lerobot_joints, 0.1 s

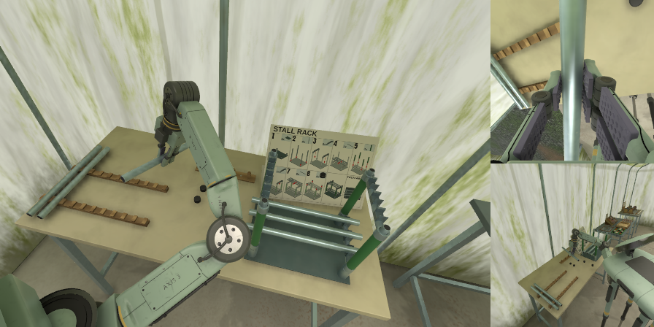R joints 23 108 -61 87 -56 104 74, 623 260 246, -17 29 -94, 8 -95 -30, 21. Torso joints 568. Base. Camera 348 -272 781, 57 43 -70, 67 -74 9
{"j1.pos": 22.6, "j2.pos": 108.2, "j3.pos": -60.7, "j4.pos": 87.3, "j5.pos": -56.4, "j6.pos": 104.4, "j7.pos": 73.8, "grip.pos": 17, "t1.pos": 567.6, "forward.pos": 0.0, "left.pos": 0.0, "turn_left.pos": 0.0}

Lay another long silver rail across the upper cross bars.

{"j1.pos": 29.2, "j2.pos": 107.4, "j3.pos": -56.9, "j4.pos": 86.6, "j5.pos": -57.2, "j6.pos": 103.0, "j7.pos": 72.4, "grip.pos": 0, "t1.pos": 567.7, "forward.pos": 0.1, "left.pos": 0.1, "turn_left.pos": 0.0}
